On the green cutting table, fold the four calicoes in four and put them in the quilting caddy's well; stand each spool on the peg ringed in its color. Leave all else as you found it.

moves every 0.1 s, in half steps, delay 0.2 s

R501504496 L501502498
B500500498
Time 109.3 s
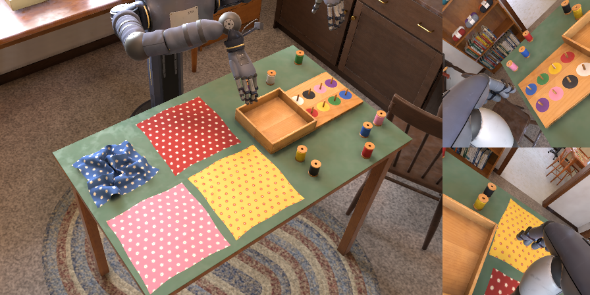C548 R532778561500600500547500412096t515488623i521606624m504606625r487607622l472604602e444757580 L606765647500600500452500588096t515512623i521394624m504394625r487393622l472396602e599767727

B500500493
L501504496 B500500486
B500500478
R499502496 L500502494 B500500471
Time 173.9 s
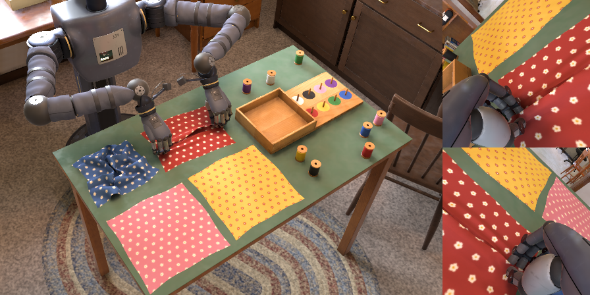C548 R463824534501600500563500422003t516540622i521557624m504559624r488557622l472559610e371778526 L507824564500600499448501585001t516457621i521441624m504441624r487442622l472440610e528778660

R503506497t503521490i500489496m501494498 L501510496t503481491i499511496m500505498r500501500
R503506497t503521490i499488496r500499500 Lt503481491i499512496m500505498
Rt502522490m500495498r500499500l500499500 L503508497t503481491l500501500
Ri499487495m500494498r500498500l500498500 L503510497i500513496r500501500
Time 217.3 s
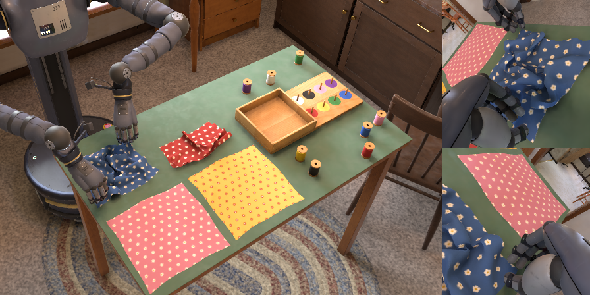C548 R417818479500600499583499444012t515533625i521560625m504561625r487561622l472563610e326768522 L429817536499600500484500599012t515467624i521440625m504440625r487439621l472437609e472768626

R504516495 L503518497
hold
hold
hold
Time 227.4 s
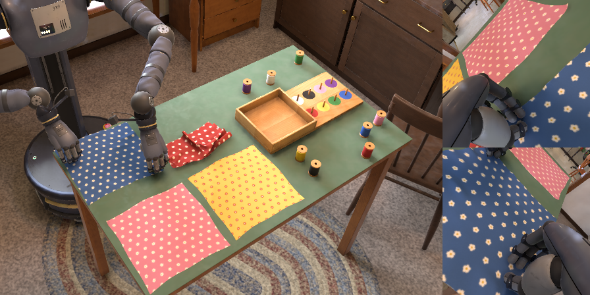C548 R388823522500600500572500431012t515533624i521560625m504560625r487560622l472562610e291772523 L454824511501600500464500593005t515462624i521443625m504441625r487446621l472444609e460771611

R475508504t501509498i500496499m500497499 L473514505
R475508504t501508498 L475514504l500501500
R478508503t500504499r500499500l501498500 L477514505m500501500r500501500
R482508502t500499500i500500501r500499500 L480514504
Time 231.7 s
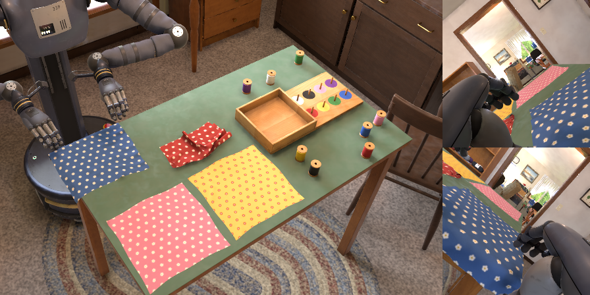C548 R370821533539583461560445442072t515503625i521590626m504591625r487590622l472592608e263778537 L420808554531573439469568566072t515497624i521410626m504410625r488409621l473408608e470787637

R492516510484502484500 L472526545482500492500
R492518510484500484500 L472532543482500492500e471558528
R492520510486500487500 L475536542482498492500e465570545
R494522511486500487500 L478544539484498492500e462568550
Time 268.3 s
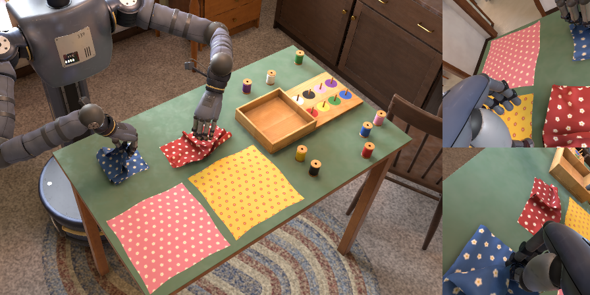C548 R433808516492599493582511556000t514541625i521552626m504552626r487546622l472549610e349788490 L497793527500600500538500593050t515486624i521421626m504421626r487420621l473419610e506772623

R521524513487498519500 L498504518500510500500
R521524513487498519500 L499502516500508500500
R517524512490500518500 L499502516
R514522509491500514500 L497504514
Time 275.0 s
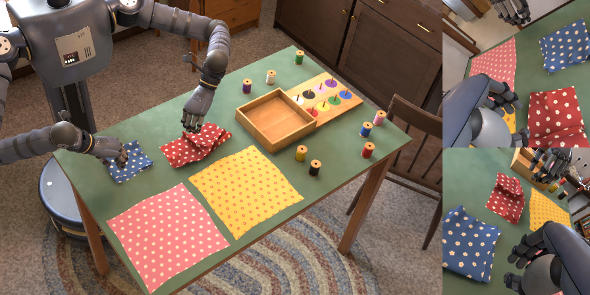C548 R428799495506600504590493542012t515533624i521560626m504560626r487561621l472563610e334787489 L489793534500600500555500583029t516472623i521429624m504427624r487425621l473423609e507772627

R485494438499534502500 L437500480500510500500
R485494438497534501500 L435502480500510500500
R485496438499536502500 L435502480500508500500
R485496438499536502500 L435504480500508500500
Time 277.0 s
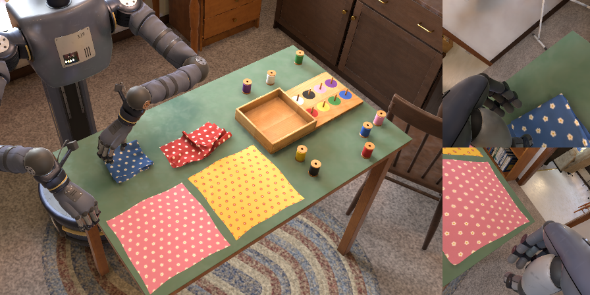C548 R419796442500600500588500452012t515533624i521560626m504560626r487561621l472563610e332778485 L427807513502600502581497559040t515481624i521425626m504425625r487425621l472423609e489782586

L486546497498504499500e494512500
L492540497
L498530499
L500524500
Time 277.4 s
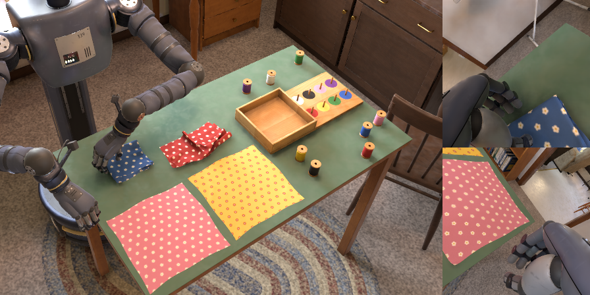C548 R419797442500600500588500452012t515533624i521560626m504560626r487561621l472563610e331778486 L422819511503600501584497555040t515481624i521425626m504425625r487425621l472423609e486786585

L500514500500500500500
L500508500
hold
hold
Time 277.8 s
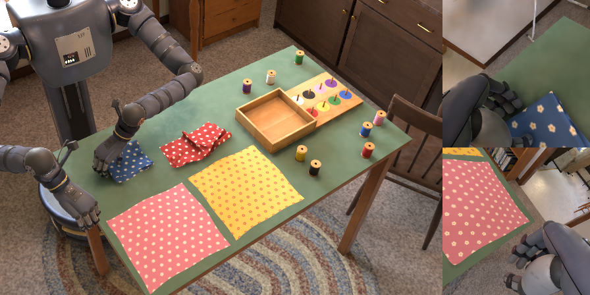C548 R419796442500600500588500452012t515533624i521560626m504560626r487561621l472563610e331778485 L421823511503600502584497554040t515481624i521425626m504425625r487425621l472423609e485788585

L502502501t500498500i500502500m500502500r500502500l500502500
Lt500495500i500504500m500501500r500506500l500507500
L503502503t501485497i500508498m500504499r500506500
L503502503t501481496i500510498m500505499r500505500l500505500
L503502503t502476493i500513497m500508498r500504500l500503500
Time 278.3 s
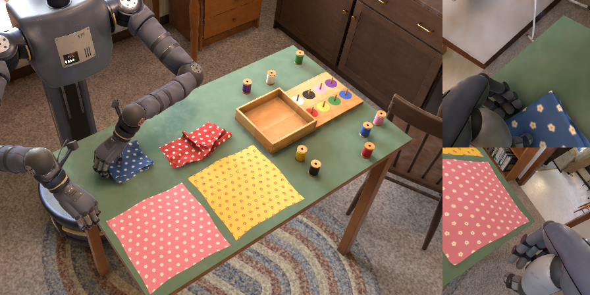C548 R419796442500600500588500452012t515533624i521560626m504560626r487561621l472563610e331778485 L421823511503600501584497555039t515480624i521426626m504426625r487426621l472424609e485788585

Lt502480493i500512497m500508498r500504500l500503500
L502502501t501485494i499510497m500508498r500505500l500505500
L504502501t500493498i499507499m500505500r500505500l500505500
L503502503t500495499r500504500l500505500
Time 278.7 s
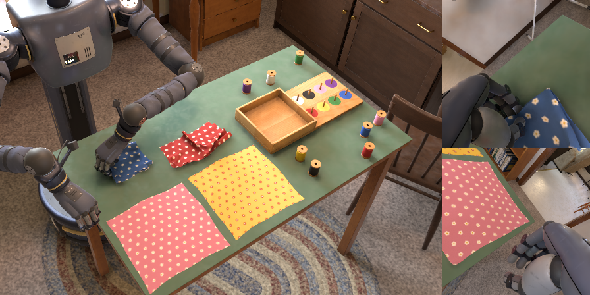C548 R419796442500600500588500452012t515533624i521560626m504560626r487561621l472563610e331778485 L422823511503600501584497555002t517455618i521441623m504434623r487433621l472431609e486789586

L503502503t501493498i500508498m500503500r500504500l500504500
Lt501494498i500508498m500503500r500504500l500504500
L501502503m500503500l500503500
L503502503m500503500r500503500l500503500
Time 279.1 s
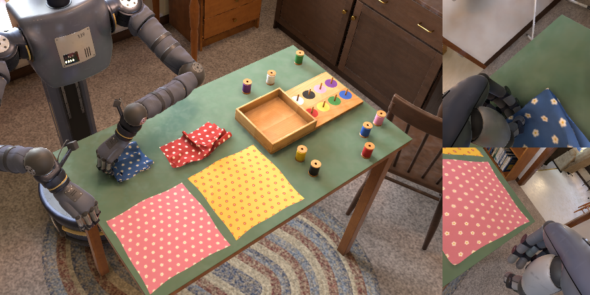C548 R419796442500600500588500452012t515533624i521560626m504560626r487561621l472563610e331778485 L423823512503600501584497555000t516455620i520441624m504439624r487439621l472437609e486789587

Lt501490497i500510497m500504499
L504502501t501487495i500512496m500505498r500502500
Lt501485493i500514495m500505498l500501500
L503502503t501483492i499516494m501507498r500502500l500502500
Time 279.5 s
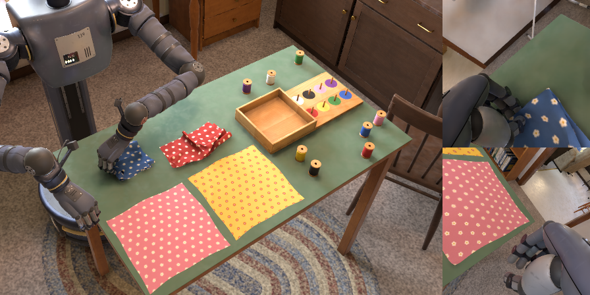C548 R419796442500600500588500452012t515533624i521560626m504560626r487561621l472563610e331778485 L423823512503600501584497555000t517455620i520441624m504440624r487442622l472441609e486789587

L503502503
L503502503t501482491i499517494r500502500
Li499518493m500507497l501502500
L502502501t501481491
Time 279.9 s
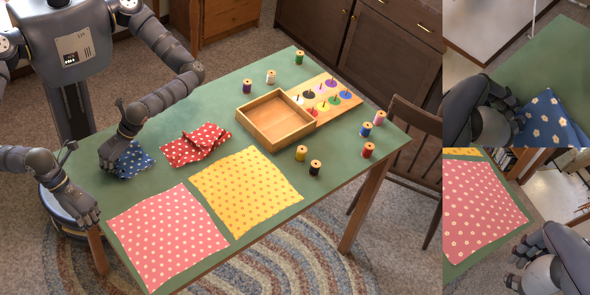C548 R419797442500600500588500452012t515533624i521560626m504560626r487561621l472563610e331778485 L424823512503600501584497555000t517454621i521440625m504442624r487445622l472443609e487789588

Lr500501500
Ll500501500
Lt502481490i499519493m500507497r500501500
Lr500501500
hold
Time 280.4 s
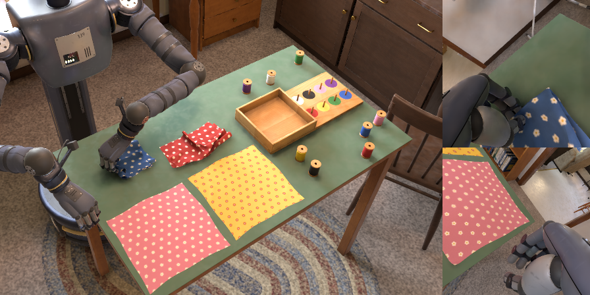C548 R419796442500600500588500452012t515533624i521560626m504560626r487561621l472563610e331778485 L424823513503600501584497555000t516454621i520440626m504443624r487447622l473445609e487789588

Lt502480490m501507497r500501500
Li501520492l500501500
L500498500m501508497
L500494500
L499490502
L501488503r500501500
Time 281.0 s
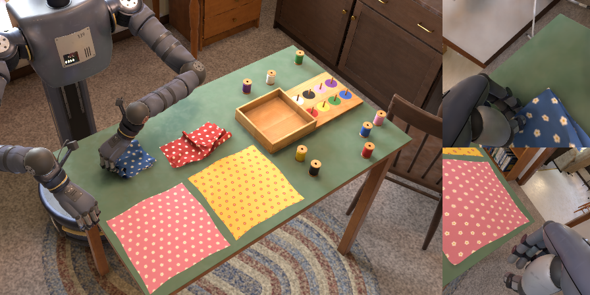C548 R419796442500600500588500452012t515533624i521560626m504560626r487561621l472563610e331778485 L424822512503600501584497555000t518454621i522440626m504443625r487448622l472446609e487788588

L504484501
L504480501
L505476504
L506474506
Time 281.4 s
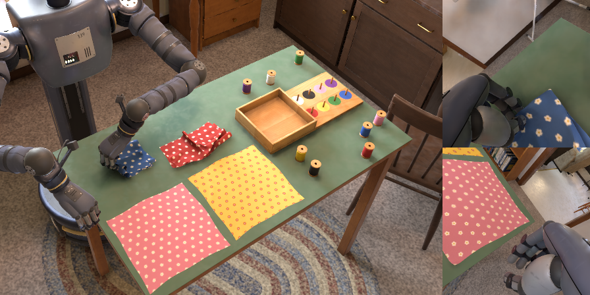C548 R419796442500600500588500452012t515533624i521560626m504560626r487561621l472563610e331778485 L425819513503600501584497555000t518454621i522441626m504443625r487449622l472446609e488787588

L508472507
L509474505
L505484504
L501496503
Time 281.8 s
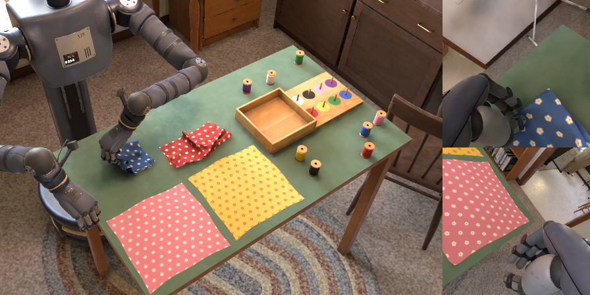C548 R419796442500600500588500452012t515533624i521560626m504560626r487561621l472563610e331778485 L426813514503600501584497555000t518454621i522441626m504443625r487449622l472446609e489785588

hold
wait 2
L502496501500492500500
L504488501500486500500
L505478504500482500500
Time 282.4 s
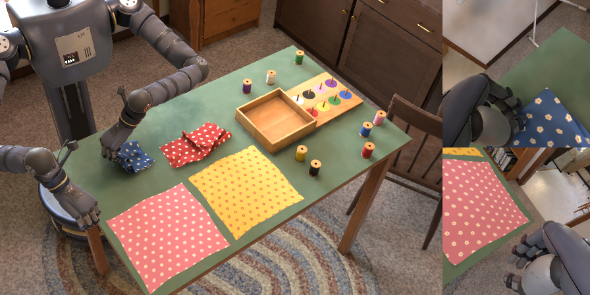C548 R419796442500600500588500452012t515533624i521560626m504560626r487561621l472563610e331778485 L427812514503600501584497555000t518454621i522441626m504443625r487449622l472446609e490783588

L507474504500482500500
L510470508500482500500
L514466509500482500500
L517460512502482501500
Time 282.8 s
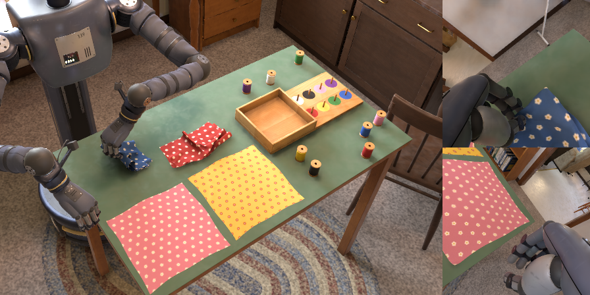C548 R419796442500600500588500452012t515533624i521560626m504560626r487561621l472563610e331778485 L428807515503600502577497564000t518454621i522441626m504443625r487449622l472446609e491782589

L523456514502482501500
L530454519500482500500
L536452523501482498500
L542454527501482498500
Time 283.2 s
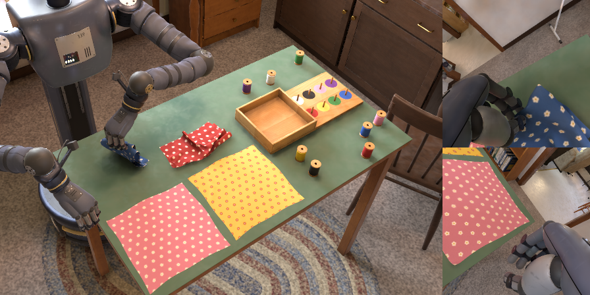C548 R419796442500600500588500452012t515533624i521560626m504560626r487561621l472563610e331778485 L431800517502600503569497573000t518454621i522441626m504443625r487449622l472446609e494778591

L547456529500482500500t501479489
L552460533500482500500
L555466536502482501500
L557470537502482501500e524472548
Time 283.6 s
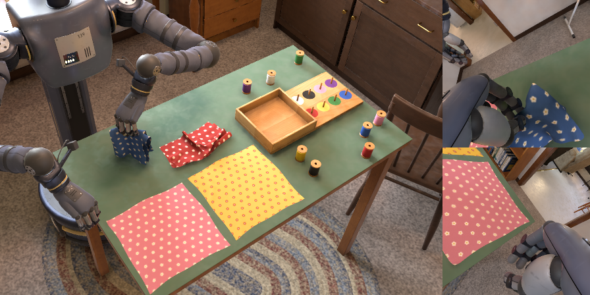C548 R419796442500600500588500452012t515533624i521560626m504560626r487561621l472563610e331778486 L439790522502600503558496581000t518454621i522441626m504443625r487449622l472446609e499772597

L559474537502482501500e524474555
L559478537500482500500
L558482539501482498500
L560484540501482498500
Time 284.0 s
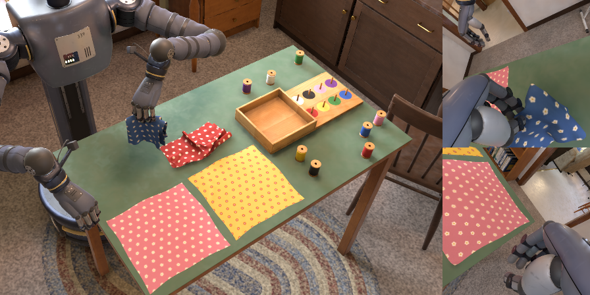C548 R419796442500600500588500452012t515533624i521560626m504560626r487561621l472563610e331778486 L451782530501600503547496588000t517454621i522441626m504443625r487449622l472446609e505768609

L560486540502482501500
L562490540502482501500
L562490540500482500500
L562492540501482498500
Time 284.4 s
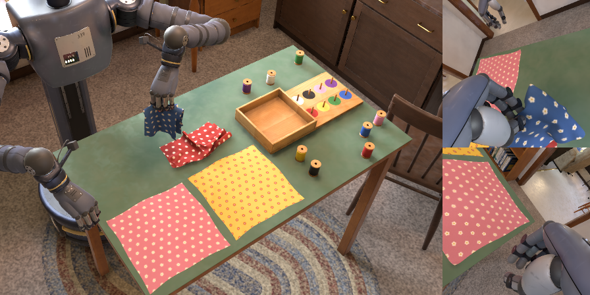C548 R419797442500600500588500452012t515533624i521560626m504560626r487561621l472563610e331778486 L463778538501600504534496594000t517454621i522441626m504443625r487449622l472446609e508765622

L562492540501482498500
L562496540502482501500
L562496540502482501500
L562498540500482500500
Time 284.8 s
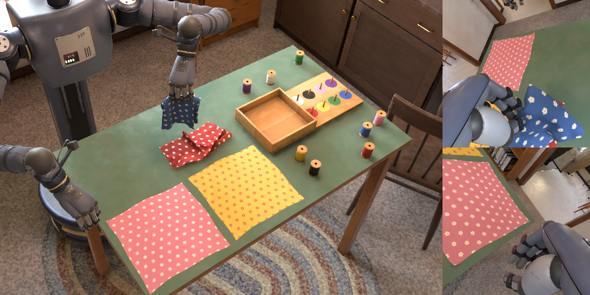C548 R419796442500600500588500452012t515533624i521560626m504560626r487561621l472563610e331778486 L478775548501600504520496598000t517454621i522441626m504443625r487449622l472446609e508763636

L562498540500482500500
L562500540500482500500
L563498538501482498500
L562500540503482499500
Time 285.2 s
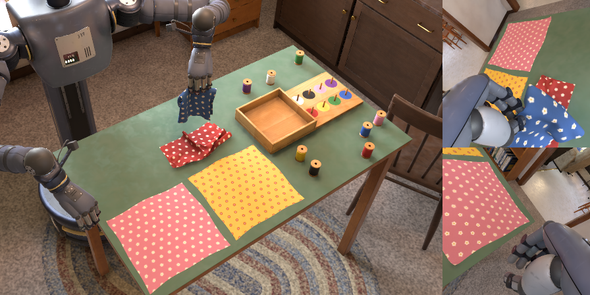C548 R419797442500600500588500452012t515533624i521560626m504560626r487561621l472563610e331778486 L490774556500600504508496600000t517454621i522441626m504443625r487449622l472446609e507761649

L562502540502480501500
L562502540500482500500
L562502540501482498500
L562504540501482498500
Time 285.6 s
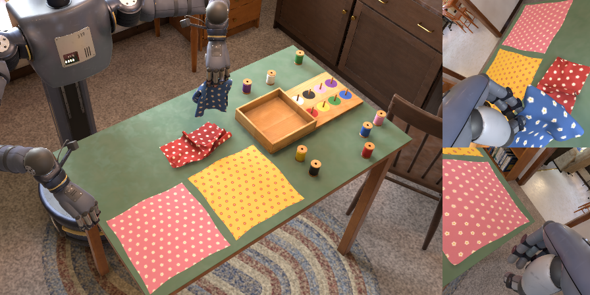C548 R419796442500600500588500452012t515533624i521560626m504560626r487561621l472563610e331778486 L505774565499600505493495600000t517454621i522441626m504443625r487449622l472446609e504758659

L562506540500482500500
L563506538500482500500
L563504538501482498500
L561506538501482498500
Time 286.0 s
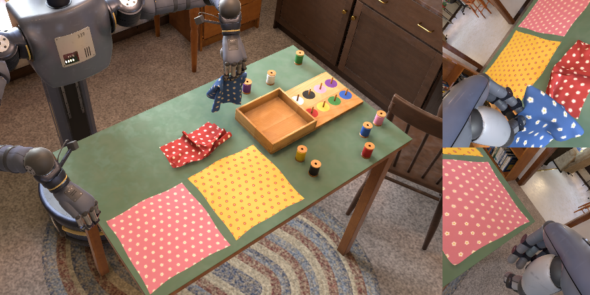C548 R419796442500600500588500452012t515533624i521560626m504560626r487561621l472563610e331778486 L518774574499600505480495598000t517454621i522441626m504443625r487449622l472446609e501755668

L558506535500480500500
L553506531500480500500
L549506530501482498500
L542506525501482498500
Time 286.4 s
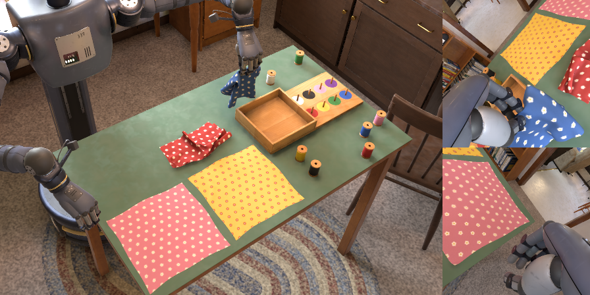C548 R419796442500600500588500452012t515533624i521560626m504560626r487561621l472563610e331778486 L530775581498600505468495595000t517454621i522441626m504443625r487449622l472446609e498753672

L537506521500482500500
L532504517500482500500
L529504514501482498500
L521504512501482498500
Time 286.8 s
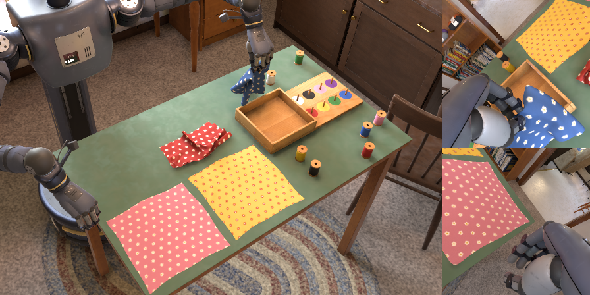C548 R419796442500600500588500452012t515533624i521560626m504560626r487561621l472563610e331778486 L540776587498600505455495589000t517454621i522441626m504443625r487449622l472446609e497752674

L516504508500482500500
hold
L502502501
hold
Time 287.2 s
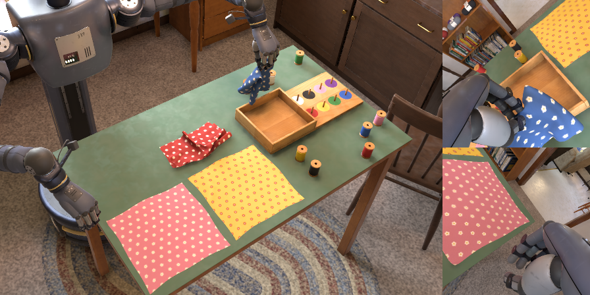C548 R419796442500600500588500452012t515533624i521560626m504560626r487561621l472563610e331778486 L545776590497600504444495583000t517454621i522441626m504443625r487449622l472446609e497752674

hold
hold
hold
hold
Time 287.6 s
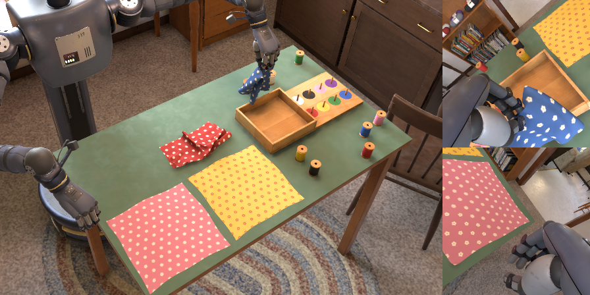C548 R419796442500600500588500452012t515533624i521560626m504560626r487561621l472563610e331778486 L546776590497600504442495581000t517454621i522441626m504443625r487449622l472446609e497752674

hold
hold
hold
hold
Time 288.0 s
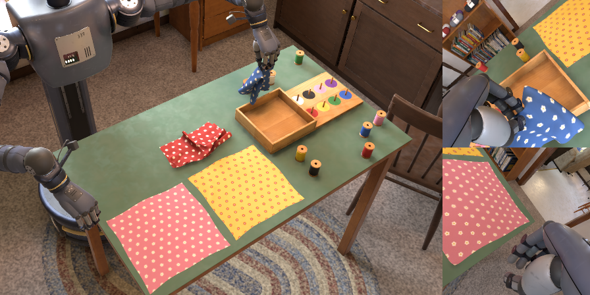C548 R419796442500600500588500452012t515533624i521560626m504560626r487561621l472563610e331778486 L546776590497600504442495581000t517454621i522441626m504443625r487449622l472446609e497752674

hold
L503512492502498501500
L506522481505498504500
L514530473
L521534469503500503500
L524538468504500501500e520514460
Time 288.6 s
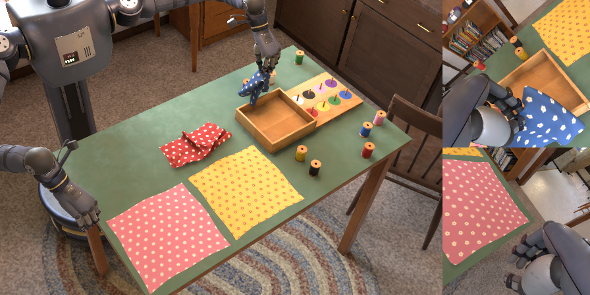C548 R419796442500600500588500452012t515533624i521560626m504560626r487561621l472563610e331778486 L547779588495600506441492580000t517454621i522441626m504443625r487449622l472446609e498754672

L522538465504500501500e519514456
L524536466504500501500
L525540464505500504500
L528540463
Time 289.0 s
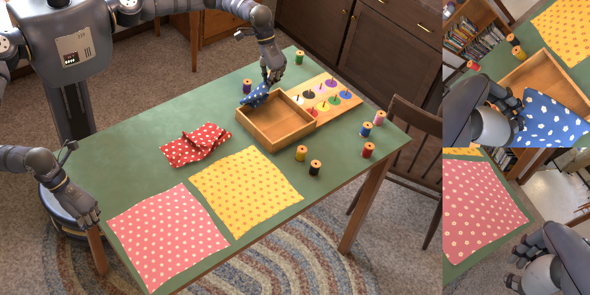C548 R419797442500600500588500452012t515533624i521560626m504560626r487561621l472563610e331778485 L551785582494599508441490580000t517454621i522441626m504443625r487449622l472446609e502758664

L526540462504500501500
L525540464504500501500
L525540464504500501500
L524542466504500501500
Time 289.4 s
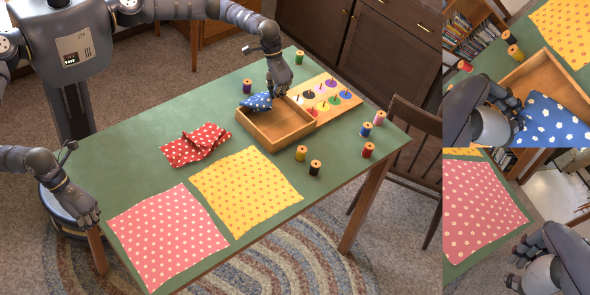C548 R419796442500600500588500452012t515533624i521560626m504560626r487561621l472563610e332778485 L558794573491599512442485580000t517454621i522441626m504443625r487449622l472446609e506762653

L524542468504500501500
L523542470
L520542471
L518540472
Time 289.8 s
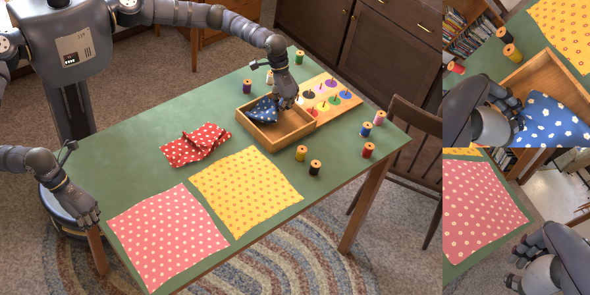C548 R419796442500600500588500452012t515533624i521560626m504560626r487561621l472563610e332778485 L563803566489598515442482579000t517454621i522441626m504443625r487449622l472446609e507766642

L517538476
L515532480
L514528484
L509522486
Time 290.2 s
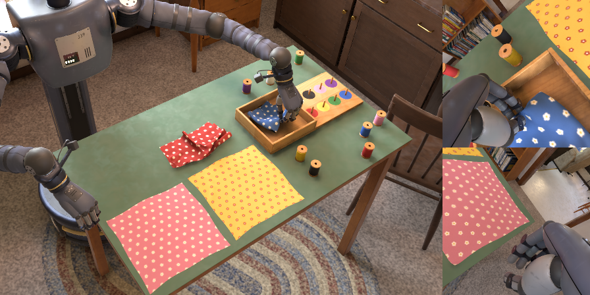C548 R419796442500600500588500452012t515533624i521560626m504560626r487561621l472563610e332778485 L567811561489598515442482579000t517454621i522441626m504443625r487449622l472446609e508769634

L506518489
L504512493
L503508497
hold
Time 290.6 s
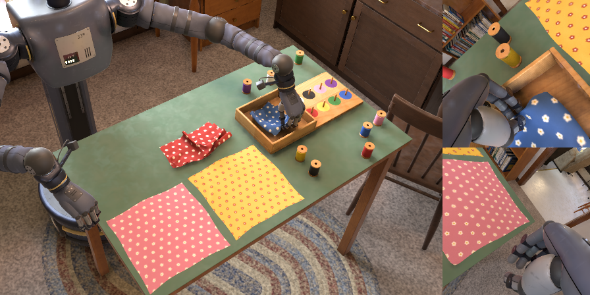C548 R419796442500600500588500452012t515533624i521560626m504560626r487561621l472563610e332778485 L569815558490598515442482579000t517454621i522441626m504443625r487449622l472446609e507770629

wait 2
Lt501482491i498517493m500506497r500499500l500499500
Lt500496498i498508497m500500499r500493500l499494500
Lt498512502i498498499m500494500r500490500l500489500
Lt498517503i499494499m500492500r501493499l500491500
